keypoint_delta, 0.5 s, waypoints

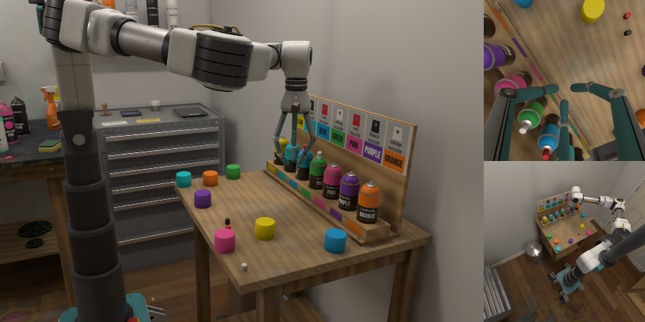R 150 361 1037, 1 100 0, -80 1 61, 24, tips 0 -18 200, 16 9 200, -16 9 199. Base. Camera 1364, 0 33 94, 100 -1 0

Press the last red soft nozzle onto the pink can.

R339579379501501498494500503t500500500i500500500m500501500
